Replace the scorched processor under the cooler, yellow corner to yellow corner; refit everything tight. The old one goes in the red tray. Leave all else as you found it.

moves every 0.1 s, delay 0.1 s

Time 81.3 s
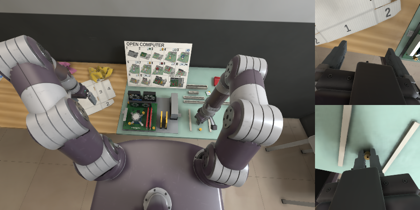C561 R568702330500600500590500544015e565576318 L402667344500600500600500496094e426556307

hold
R500500500
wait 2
R500500499500500500511
hold
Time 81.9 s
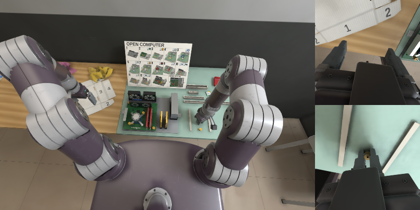C561 R568702330500600500590500544015e565576318 L402667344500600500600500496094e426556308

hold
hold
R501497499
R501487499
R499476500500502500500
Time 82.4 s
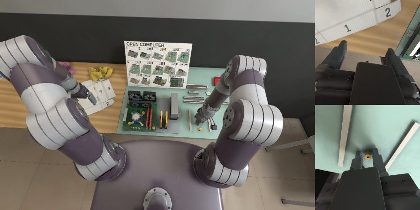C561 R568702330500600500590500544026e565576318 L402667344500600500600500496094e426556307

R489467500500510500500
R477463501500520500500
R466466504500531500500
R457472505500541500500
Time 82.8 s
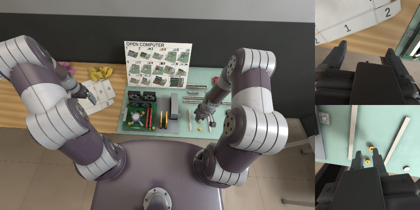C561 R563689331501600500595499530026e559565312 L401667344500600500600500496094e426556307

R453476505500545501500
R452478506500545501500
R451480506500546501500
R450483506500546501495
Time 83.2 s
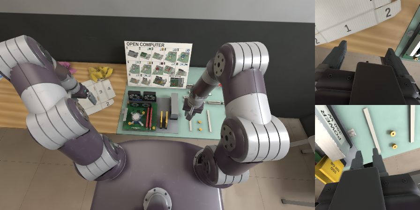C561 R541677334501600500592499461026e543555305 L402667344500600500600500496094e426556307

R449487506500546501500
R448492506500546501500
R447496506500546501500
R447499506500546501500
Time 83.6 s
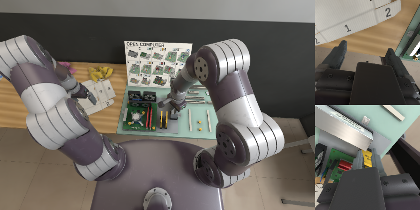C561 R522673336501600500555500416021e534555304 L402667344500600500600500496094e426556308

R447500506501546501500
R447500507501546501500
R447500506501545501500
R449502506501544501500
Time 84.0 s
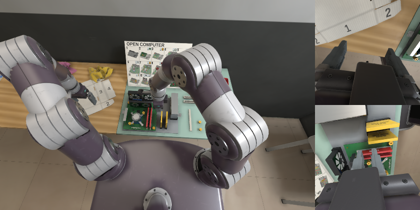C561 R496672339501600500482500402021e518560305 L402667344500600500600500496094e426556307

R456513505501537501500
R466525504500527501500
R482531502500514501500
R494531500
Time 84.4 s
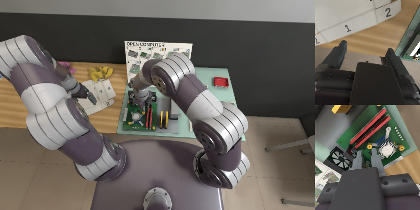C561 R481678341501600500441500419021e510568307 L402667344500600500600500496094e427556307

R500524499
R501516499
R501508499
hold
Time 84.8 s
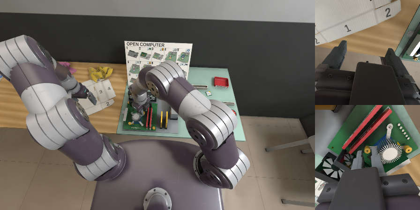C561 R479688341500600500438500422021e507576309 L402667344500600500600500496094e427556307

hold
hold
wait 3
R502498498
hold
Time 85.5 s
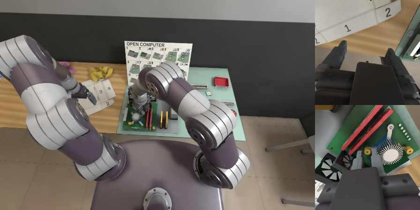C561 R479689341500600500438500422021e507576310 L402667344500600500600500496094e427556307

R501499499
hold
R501500499
R501505499
R501510500
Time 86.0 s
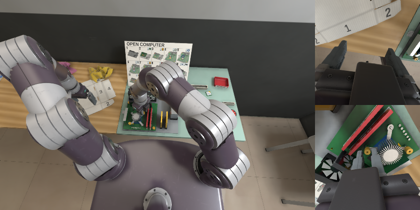C561 R479689341500600500438500422021e507576310 L402667344500600500600500496094e427556307

R501511500
R501509500
R501505499
hold
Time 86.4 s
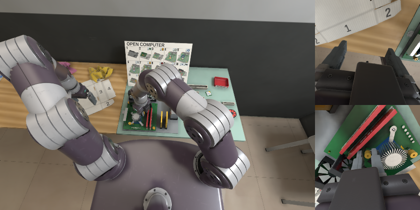C561 R479693342500600500438500422021e506579311 L402667344500600500600500496094e427556307

hold
R500499499500501500479
hold
hold
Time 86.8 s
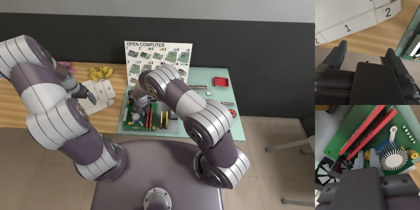C561 R479694342500600500437500422015e506580311 L402667344500600500600500496094e427556307

hold
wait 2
R501499499500478501500
R501499499500456501500
R501499499500447500500
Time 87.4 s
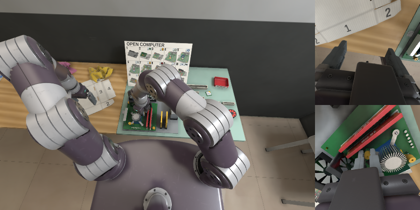C561 R479694342500600500465500406014e506580311 L402667344500600500600500496094e427556307

R501499499500447500500
R501499499500446501500
R501499499500446501500
R501499499500447500500
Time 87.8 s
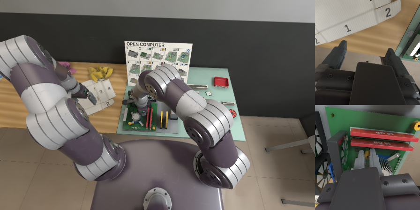C561 R479694342500600500542501409014e506580311 L402667344500600500600500496094e427556307

R501499499500447500500
R501499499499446500500
R501499499499446500500
R501499499500447500500
